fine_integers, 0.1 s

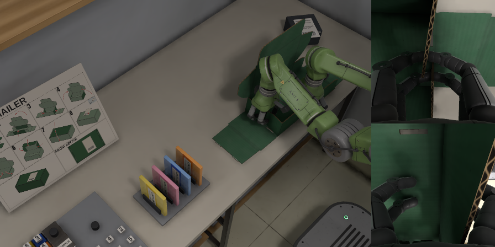R 462 -39 1, -1 1 -100, -100 0 1, 48, tips 19 -31 131, 18 32 131, -18 32 130, -18 -33 130. L 525 128 29, -1 0 -100, 1 100 0, 0, tips 19 -4 136, 18 -17 138, -18 -7 134, -18 6 134. Base. Camera 24 961 1237, 44 -41 -80, -68 -73 0
46191,-3851,85,22218,-22181,-237,4753,1890,-3145,13062,1842,3207,13080,-1842,3209,13030,-1842,-3339,13041,52479,12832,2866,-102,-31271,-43,0,1902,-380,13631,1842,-1705,13757,-1842,-719,13430,-1842,597,13415,0,0,0

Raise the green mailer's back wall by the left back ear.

45712,-4076,-1359,21944,-21947,-562,4855,1912,-3182,13240,1842,3282,13080,-1842,3145,13072,-1842,-4470,13698,52605,12716,1492,-44,-31126,-47,0,1934,-2015,12293,1842,-110,13138,-1842,408,12929,-1842,-545,12888,5,0,-4
